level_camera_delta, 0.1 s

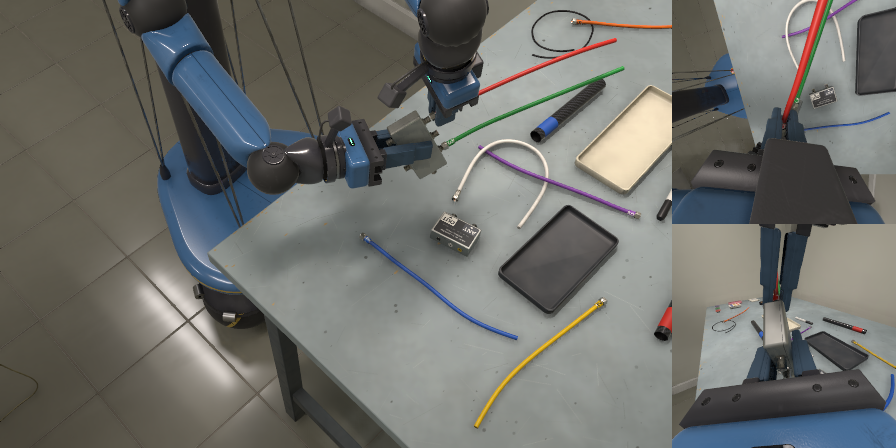R 116 759 660, 96 7 26, 27 -12 -96, 24. L 145 706 675, 8 97 24, 40 19 -90, 10. Base. Camera 932, -1 83 56, 100 1 0

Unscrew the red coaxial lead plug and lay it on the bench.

R500499500500500500477 L504497501494502499490 B500500500
